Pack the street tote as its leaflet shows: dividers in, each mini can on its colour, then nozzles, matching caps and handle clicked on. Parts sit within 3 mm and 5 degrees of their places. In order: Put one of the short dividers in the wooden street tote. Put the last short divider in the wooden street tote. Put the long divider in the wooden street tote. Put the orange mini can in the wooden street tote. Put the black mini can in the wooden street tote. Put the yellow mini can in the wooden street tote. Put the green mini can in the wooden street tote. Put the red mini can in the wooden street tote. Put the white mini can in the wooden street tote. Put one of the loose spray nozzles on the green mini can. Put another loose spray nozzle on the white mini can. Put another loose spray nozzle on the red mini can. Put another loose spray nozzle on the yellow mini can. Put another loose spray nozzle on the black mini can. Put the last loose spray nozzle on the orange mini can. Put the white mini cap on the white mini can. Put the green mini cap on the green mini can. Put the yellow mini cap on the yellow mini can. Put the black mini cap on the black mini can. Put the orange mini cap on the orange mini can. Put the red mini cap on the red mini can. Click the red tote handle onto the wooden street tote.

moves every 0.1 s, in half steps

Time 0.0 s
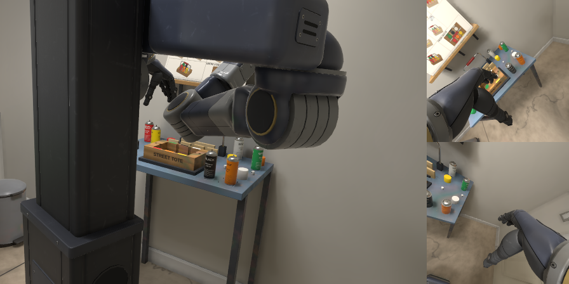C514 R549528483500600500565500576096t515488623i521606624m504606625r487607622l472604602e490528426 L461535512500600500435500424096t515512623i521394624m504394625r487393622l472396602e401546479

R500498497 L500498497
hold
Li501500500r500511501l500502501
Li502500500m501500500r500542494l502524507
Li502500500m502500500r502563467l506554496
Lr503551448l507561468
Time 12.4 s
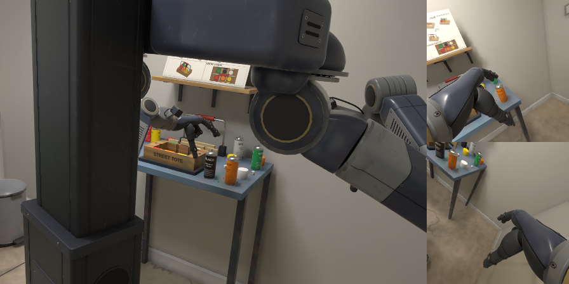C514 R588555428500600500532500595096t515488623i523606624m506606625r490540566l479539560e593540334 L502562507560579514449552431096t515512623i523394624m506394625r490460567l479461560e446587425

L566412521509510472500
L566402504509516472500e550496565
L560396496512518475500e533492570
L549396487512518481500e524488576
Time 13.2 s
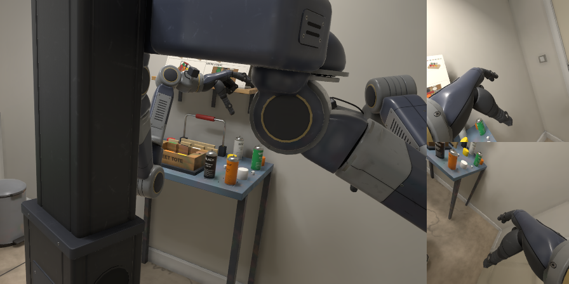C514 R588555428500600500532500595096t515488623i523606624m506606625r490540566l479539560e593540334 L526522502580560506448573456096t515512623i523394624m506394625r490460567l479461560e461582458

L520452465514518509500e478468576
L515470467512516513500e468466574
L511486471511512517500e458464569
L508502476511510523500e453458564
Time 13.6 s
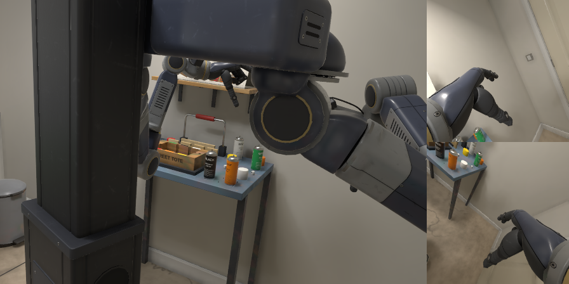C514 R588555428500600500532500595096t515488623i523606624m506606625r490540566l479539560e593540334 L529517496572569504435569469096t515512623i523394624m506394625r490460567l479461560e454574475

L503516480509508527500e447454558
L496528487505504528500e443454551
L490538493502502531500e439452543
L484546498500498533500e438450536
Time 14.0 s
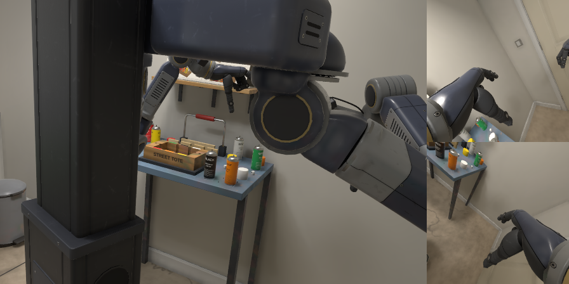C514 R588555428500600500532500595096t515488623i523606624m506606625r490540566l479539560e593540334 L528525494554584504420553473096t515512623i523394624m506394625r490460567l479461560e441564486

L477554502499496534500e438452528
L472556505499494534500e440454521
L467556509498492532500e443454515
L463556510496492531500e447456511
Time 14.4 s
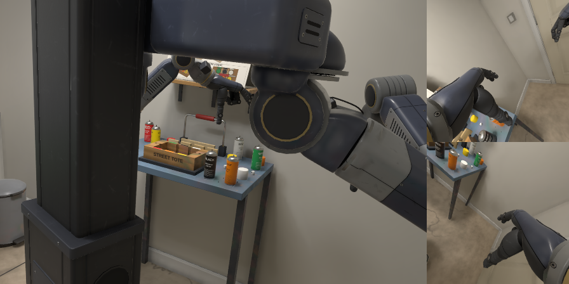C514 R588555428500600500532500595096t515488623i523606624m506606625r490540566l479539560e593540334 L521538496531595505411531467096t515512623i523394624m506394625r490460567l479461560e428554491

L460552510495490530500e450460508
L460548510495490527500e455460504
L460544510495490524500e459464500
L462538509495490521500e463470499
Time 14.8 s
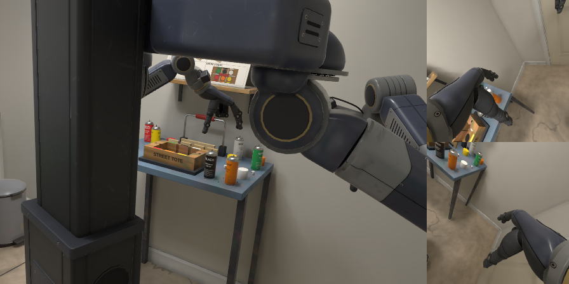C514 R588555428500600500532500595096t515488623i523606624m506606625r490540566l479539560e593540334 L512548498513599503409513460096t515512623i523394624m506394625r490460567l479461560e417545491

L466532507497492517500e470474498
L470526506497492514500e476478498
L476520503497494511500e484482498
L482514501497496508500e490488498
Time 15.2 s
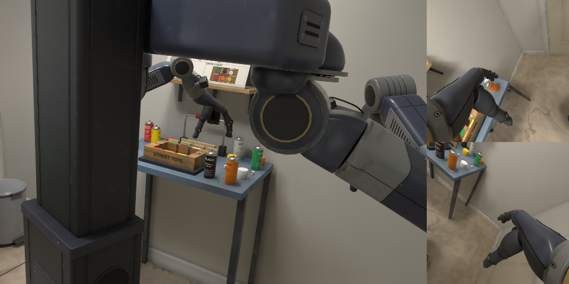C514 R588555428500600500532500595096t515488623i523606624m506606625r490540566l479539560e593540334 L505555499501600500411501455096t515512623i523394624m506394625r490460567l479461560e412540491

L489506500e493492498
L496502498e500494500
L499500499501500501500e503500503
Le506500503
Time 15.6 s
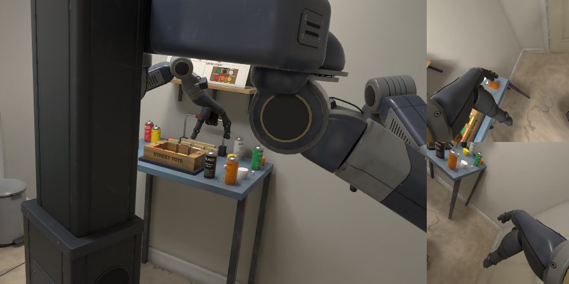C514 R588555428500600500532500595096t515488623i523606624m506606625r490540566l479539560e593540334 L504555500500600500411500454096t515512623i523394624m506394625r490460567l479461560e411539490

hold
hold
hold
B501502501
B504507502
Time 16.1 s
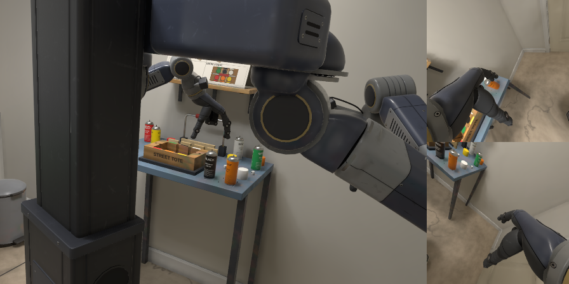C514 R587555428500600500532500595096t515488623i523606624m506606625r490540566l479539560e593540335 L504555500500600500411500454096t515512623i523394624m506394625r490460567l479461560e411539491

B508514505
B512522508
B516529510
B519536512
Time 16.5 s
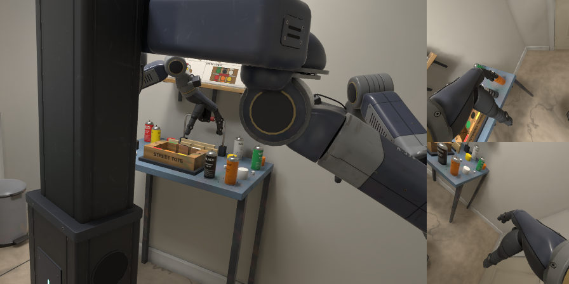C514 R582555443500600500529500596096t515488623i523606624m506606625r490540566l479539560e590540347 L496555512499600500413500452096t515512623i523394624m506394625r490460567l479461560e405539499

B522542515
B525547517
B527551518
B528554519
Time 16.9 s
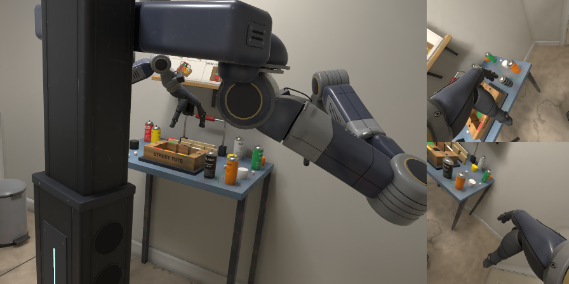C514 R570555471500600500524500597096t515488623i523606624m506606625r490540566l479539560e583540374 L480555535500600500415500447096t515512623i523394624m506394625r490460567l479461560e390539517

B530557521
B532560521
B532561521
L497500500 B532561522
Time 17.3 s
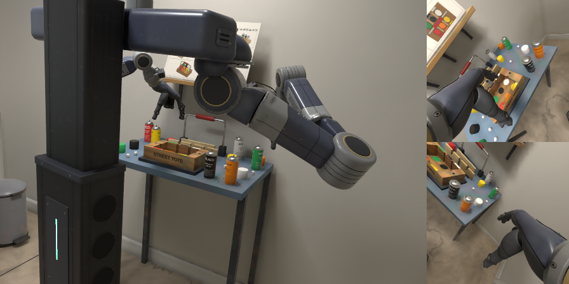C514 R554555500500600500519500598096t515488623i523606624m506606625r490540566l479539560e572540408 L462555560500600500418500442096t515512623i523394624m506394625r490460567l479461560e371539538

B531560522
B531558521
B529555519
B527551518
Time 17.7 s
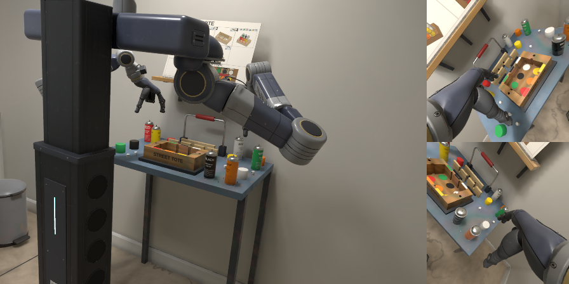C514 R533555536500600500511500599096t515488623i523606624m506606625r490540566l479539560e559540442 L436555589500600500423500437096t515512623i523394624m506394625r490460567l479461560e349539558

B525547517
B523542515
B520536513
B516530510
